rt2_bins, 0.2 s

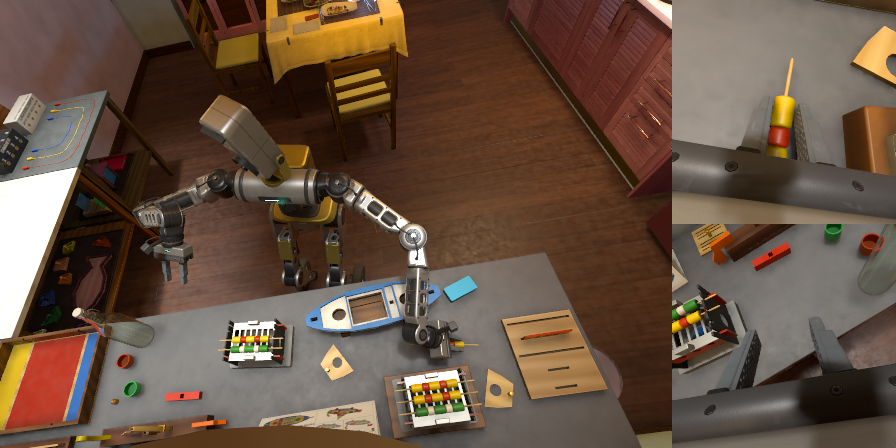R 421 -270 285, 68 -6 -73, -8 -100 0, 50. L 459 642 19, -8 71 -70, 99 12 1, 23. Base. Camera 725 452 1226, -49 -20 -85, -15 98 -15

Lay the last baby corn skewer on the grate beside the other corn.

0 128 128 128 128 128 128 139 128 128 128 128 128 128 204 128 128 128
